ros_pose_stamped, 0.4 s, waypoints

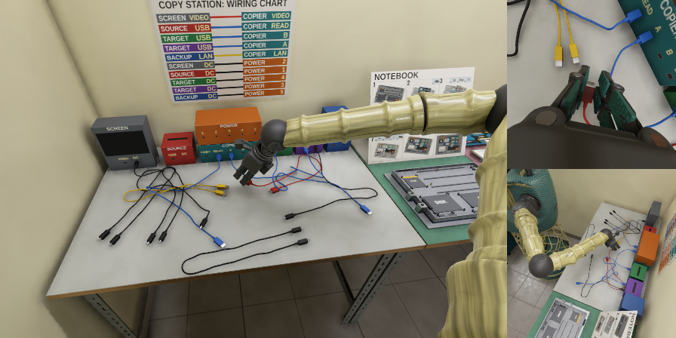R 734 -192 859, 40 29 -87, 59 -80 0, 19. Base. Head -18 40. Camera 131 -27 1412, 73 -24 -64, -31 -95 0
pose: {position: {x: 0.7341, y: -0.1923, z: 0.8586}, orientation: {x: -0.918, y: -0.303, z: -0.245, w: 0.079}}
gripper: {position: 0.0191}
base: {forward: 0.0000, left: 0.0000, turn_left: 0.000}
head: {pan: -0.320, tilt: 0.699}

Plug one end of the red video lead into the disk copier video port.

pose: {position: {x: 0.7399, y: -0.1780, z: 0.8560}, orientation: {x: -0.964, y: -0.048, z: -0.259, w: 0.014}}
gripper: {position: 0.0149}
